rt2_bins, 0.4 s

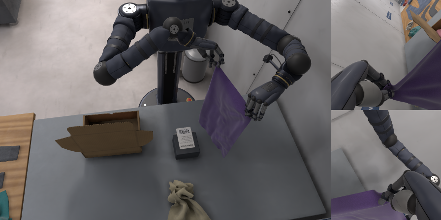R 388 77 452, 52 27 -81, -16 96 22, 0, tips 10 64 116, 21 44 123, 3 72 127, -13 68 122, -28 83 110. L 627 163 457, 39 -20 -90, -24 92 -31, 0, tips 19 -42 125, 23 -53 127, 7 -46 125, -13 -47 122, -28 -49 109. Base. Camera 986 -212 1196, -49 9 -87, 14 99 3

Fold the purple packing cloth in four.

0 128 128 128 128 128 128 255 128 128 128 128 128 128 128 128 128 128 128 128 128 128 128 128 128 128 128 128 128 255 128 128 128 128 128 128 128 128 128 128 128 128 128 128 128 128 128 128
